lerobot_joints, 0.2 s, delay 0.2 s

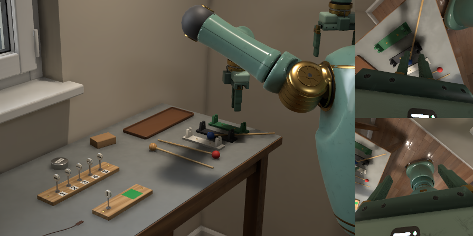R joints 134 10 -93 85 -100 116 -142, 475 7 285, 0 0 -100, 0 -100 0, 110. L joints -35 130 39 109 132 -79 -24, 497 303 111, -1 0 -100, -100 0 1, 22. Torso joints 207. Camera -1193 755 763, 92 -14 -37, -15 -99 2
{"right_j1.pos": 133.9, "right_j2.pos": 9.6, "right_j3.pos": -92.6, "right_j4.pos": 85.4, "right_j5.pos": -99.9, "right_j6.pos": 116.2, "right_j7.pos": -142.5, "right_grip.pos": 100, "left_j1.pos": -35.3, "left_j2.pos": 129.8, "left_j3.pos": 39.3, "left_j4.pos": 109.4, "left_j5.pos": 132.0, "left_j6.pos": -79.1, "left_j7.pos": -24.1, "left_grip.pos": 20, "t1.pos": 206.8}

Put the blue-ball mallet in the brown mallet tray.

{"right_j1.pos": 133.9, "right_j2.pos": 9.6, "right_j3.pos": -92.6, "right_j4.pos": 85.4, "right_j5.pos": -99.9, "right_j6.pos": 116.2, "right_j7.pos": -142.5, "right_grip.pos": 100, "left_j1.pos": -44.5, "left_j2.pos": 132.5, "left_j3.pos": 38.6, "left_j4.pos": 108.8, "left_j5.pos": 122.5, "left_j6.pos": -68.9, "left_j7.pos": -23.4, "left_grip.pos": 20, "t1.pos": 206.8}
